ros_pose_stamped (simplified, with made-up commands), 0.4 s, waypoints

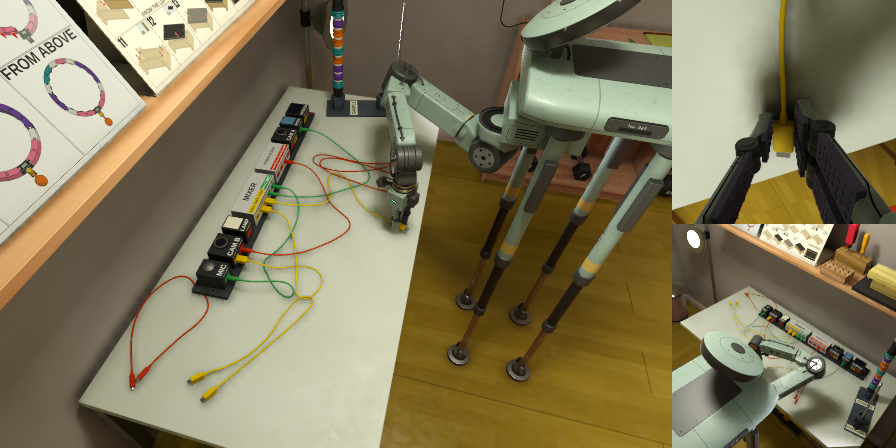R 451 225 27, 0 1 -100, -35 -94 -1, 19. Base. Camera 353 1127 984, 21 -64 -73, -95 -31 -1
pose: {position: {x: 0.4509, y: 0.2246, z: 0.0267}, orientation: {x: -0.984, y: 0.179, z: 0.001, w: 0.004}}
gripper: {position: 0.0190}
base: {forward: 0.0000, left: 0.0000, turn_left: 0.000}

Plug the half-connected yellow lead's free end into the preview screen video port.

pose: {position: {x: 0.4842, y: 0.1944, z: 0.0993}, orientation: {x: -0.952, y: 0.304, z: -0.001, w: 0.006}}
gripper: {position: 0.0000}
base: {forward: 0.0002, left: 0.0001, turn_left: 0.000}
